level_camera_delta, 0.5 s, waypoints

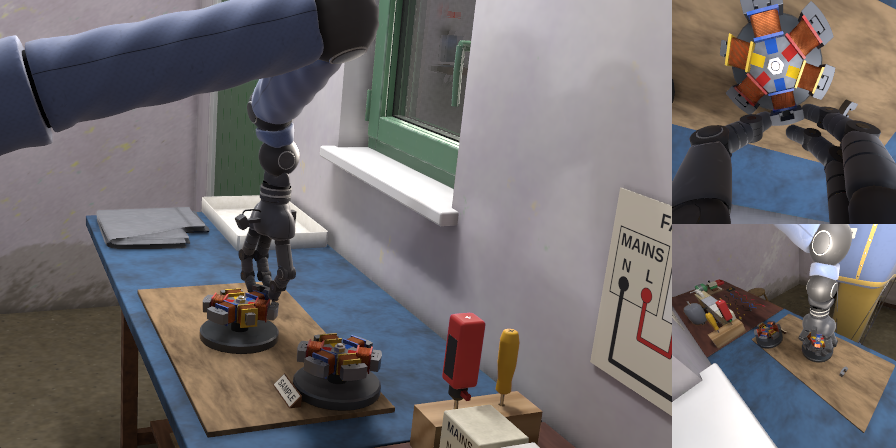R -92 588 1582, -3 100 0, -61 -2 79, 26, tips 0 -26 176, 15 31 178, -15 14 174. Base. Camera 690, 2 27 96, 100 -8 0

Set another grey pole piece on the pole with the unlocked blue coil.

R500495500500500500508t500495500i500505500m500505500 B500500500
